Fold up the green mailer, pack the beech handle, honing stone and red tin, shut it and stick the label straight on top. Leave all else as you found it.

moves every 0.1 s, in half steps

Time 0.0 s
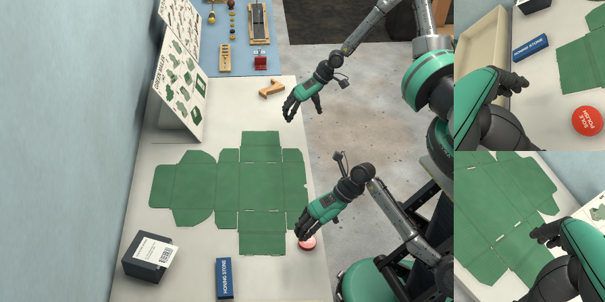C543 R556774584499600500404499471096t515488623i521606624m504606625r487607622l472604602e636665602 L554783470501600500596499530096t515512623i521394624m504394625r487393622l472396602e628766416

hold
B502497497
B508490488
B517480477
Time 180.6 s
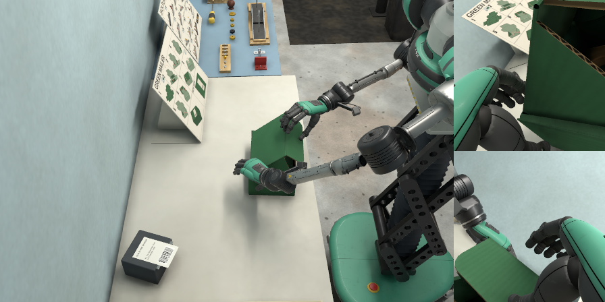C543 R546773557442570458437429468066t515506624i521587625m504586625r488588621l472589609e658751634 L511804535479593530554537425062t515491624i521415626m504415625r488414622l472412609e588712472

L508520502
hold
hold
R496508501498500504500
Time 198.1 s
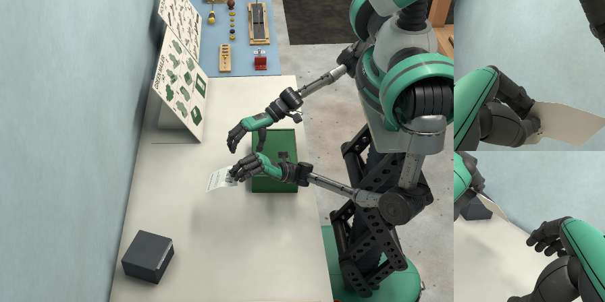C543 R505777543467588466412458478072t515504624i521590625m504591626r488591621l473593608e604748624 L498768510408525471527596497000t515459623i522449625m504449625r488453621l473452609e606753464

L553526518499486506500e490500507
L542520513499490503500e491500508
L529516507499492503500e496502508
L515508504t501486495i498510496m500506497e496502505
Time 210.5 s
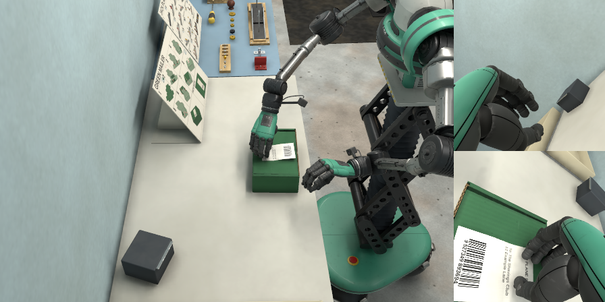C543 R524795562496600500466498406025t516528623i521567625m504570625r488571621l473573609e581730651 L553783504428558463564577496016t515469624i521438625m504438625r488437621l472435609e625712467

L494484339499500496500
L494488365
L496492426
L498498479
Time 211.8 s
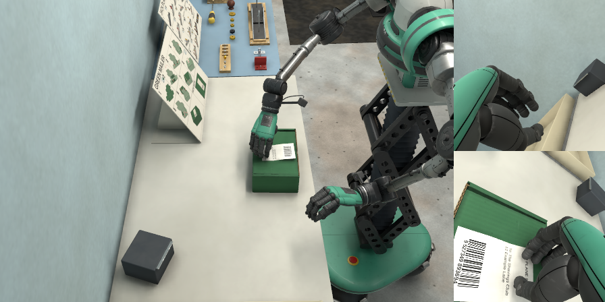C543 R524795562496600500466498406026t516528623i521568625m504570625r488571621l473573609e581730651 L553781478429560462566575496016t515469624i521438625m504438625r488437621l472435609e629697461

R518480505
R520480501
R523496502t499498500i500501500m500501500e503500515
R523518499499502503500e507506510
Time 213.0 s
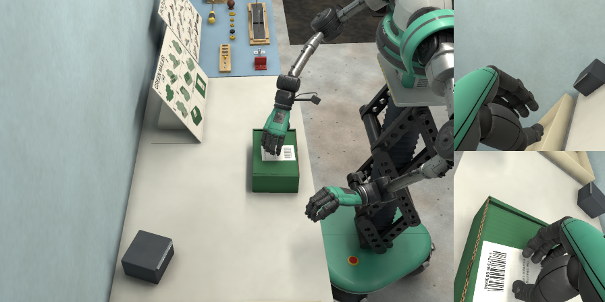C543 R534793562495600500465498407032t516523624i521570625m504570625r488571621l473573609e584732658 L552781478429560462566575496016t515469624i521438625m504438625r488437621l472435609e629698461

R514532500
R509526499
R504510499
R508494502t501501500
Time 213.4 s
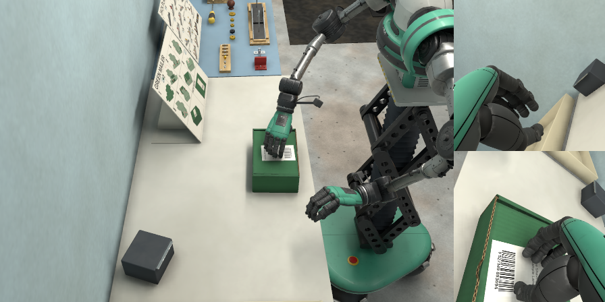C543 R536795562495600500464498407032t513523624i521570625m504570625r488571621l473573609e585733657 L553781478429560462566575496016t515469624i521438625m504438625r488437621l472435609e629698461

R513478501
R516476499
R517490501
R519516500
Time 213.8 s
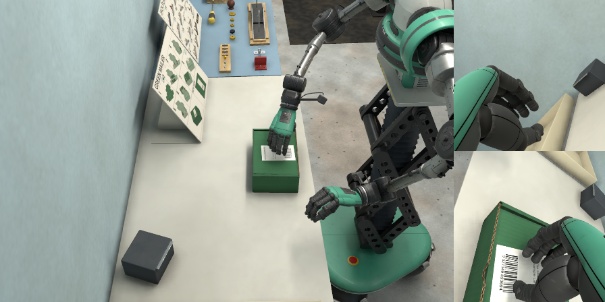C543 R539793562495600500464498407032t515523624i521570625m504570625r488571621l473573609e586733660 L552781478429560462566575496016t515469624i521438625m504438625r488437621l472435609e629698461

R516532499
R509526499
R503508501
R506492501
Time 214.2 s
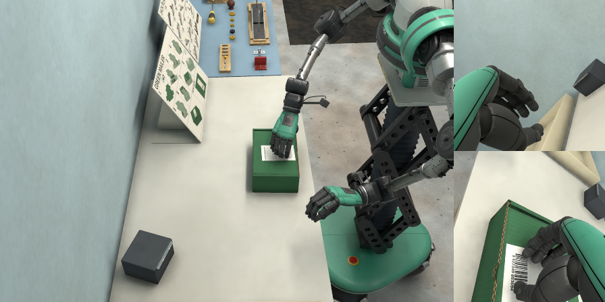C543 R541796562495600500465498406032t514523624i521570625m504570625r488571621l473573609e587734659 L553781478429560462566575496016t515469624i521438625m504438625r488437621l472435609e629698461

R513476501
R516474499
R517492501
R517516501
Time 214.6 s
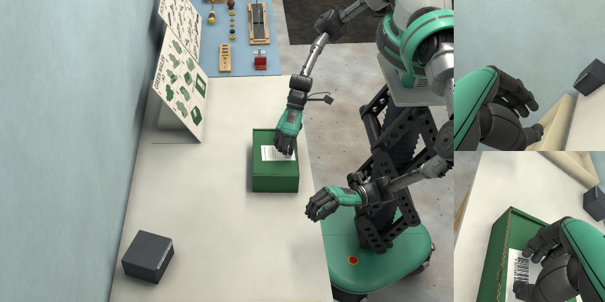C543 R544793562495600500465498407032t515523624i521570625m504570625r488571621l473573609e588735661 L552781478429560462566575496016t515469624i521438625m504438625r488437621l472435609e629698461

R514532500
R509526499
hold
hold
hold
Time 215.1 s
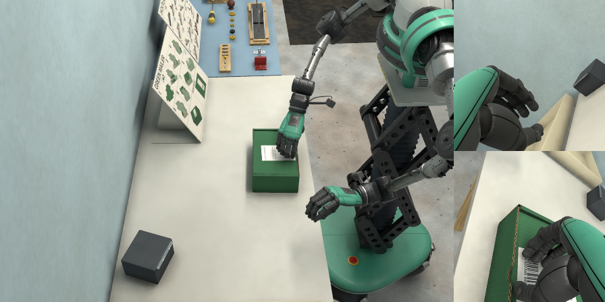C543 R546796561495600500465498406033t514523624i521570625m504570625r488571621l473573609e590736661 L552781478429560462566575496016t515469624i521438625m504438625r488437621l472435609e629698461

R500484500t502494500i501507500m500506500r500506500l500506500
R501460502t502487500i501515500m500512500r500512500l500509500
R499442503t501486500i500514500m500512500r500513500l500510500
R500444507500502500500t500492500i500507500r500508500e488482518
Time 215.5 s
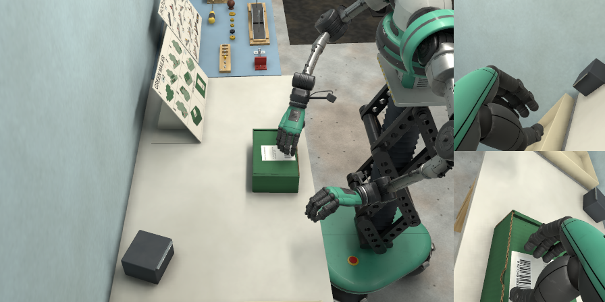C543 R546789562495600500464498407055t516512624i521583625m504581625r488582622l473582609e589734662 L552781478429560462566575496016t515469624i521438625m504438625r488437621l472435609e629698461

R504446524497506502500t499497500l500504500e496482534
R509450547494510502500l500503500e513486556
R514452575489514502500
R519454598488520503500
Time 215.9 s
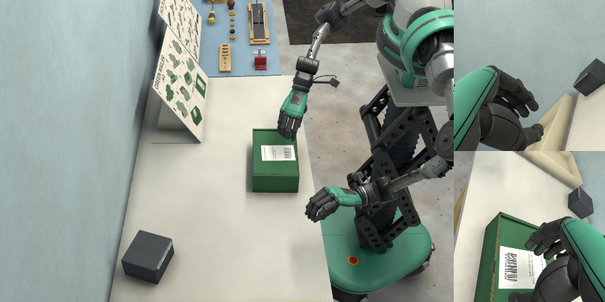C543 R548778571493600496458493409061t515509624i521585625m504584625r487585622l472587609e591731674 L552781477429560462566575496016t515469624i521438625m504438625r488437621l472435609e629698461

R523456622484524506500
R528458640483528507500
R531462652482532505500
R532466654480532506500
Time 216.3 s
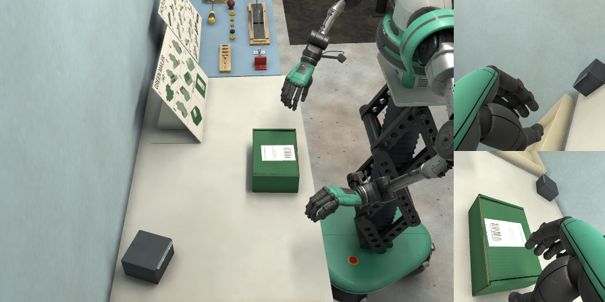C543 R553769599486598485441480422061t515509624i521585625m504584625r487585622l472587609e612720701 L552781478429560462566575496016t515469624i521438625m504438625r488437621l472435609e629698461

R523478607486522504500
R512492543
hold
hold
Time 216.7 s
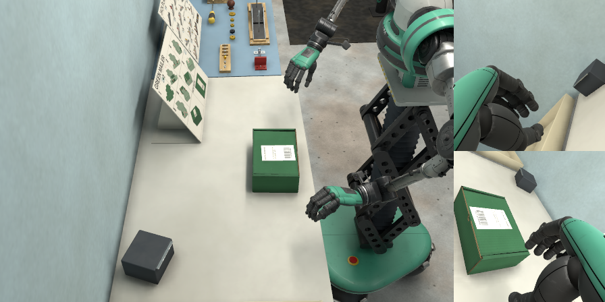C543 R556766613482596481434474429061t515509624i521585625m504584625r487585622l472587609e623708711 L553781478429560462566575496016t515469624i521438625m504438625r488437621l472435609e630698461

hold
hold
R502500503
R503500505
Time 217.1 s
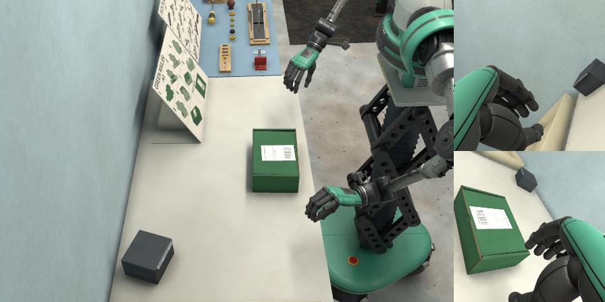C543 R556766613482597481434474429061t515509624i521585625m504584625r487585622l472587609e623708710 L552781478429560462566575496016t515469624i521438625m504438625r488437621l472435609e629698461

hold
hold
hold
hold
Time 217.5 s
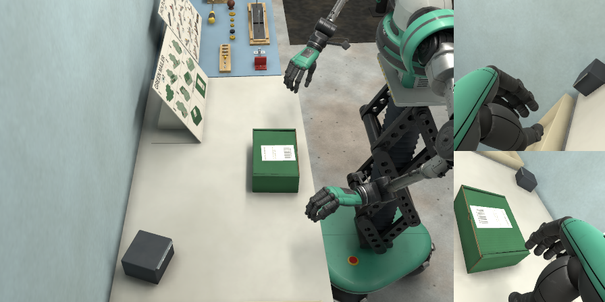C543 R556766613482597481434474429061t515509624i521585625m504584625r487585622l472587609e623708711 L552781478429560462566575496016t515469624i521438625m504438625r488437621l472435609e629698461

hold
hold
hold
hold
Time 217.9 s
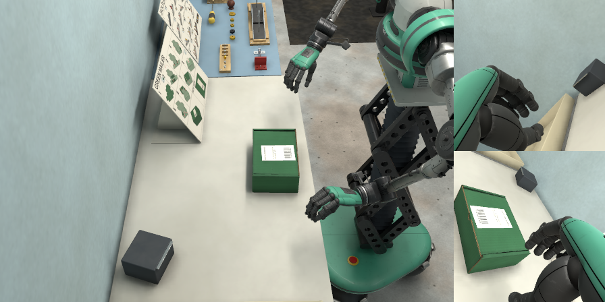C543 R556766613482597481434474429061t515509624i521585625m504584625r487585622l472587609e623708711 L552781478429560462566575496016t515469624i521438625m504438625r488437621l472435609e629698461

hold
hold
hold
hold
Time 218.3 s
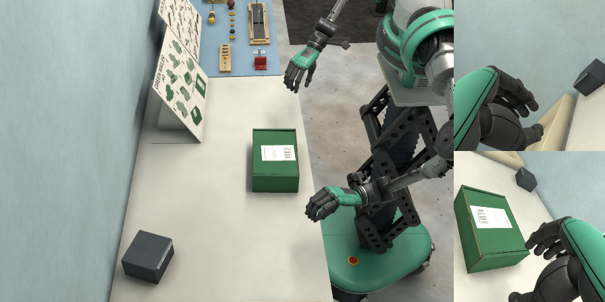C543 R556766613482597481434474429061t515509624i521585625m504584625r487585622l472587609e623708711 L552781478429560462566575496016t515469624i521438625m504438625r488437621l472435609e629698461

done
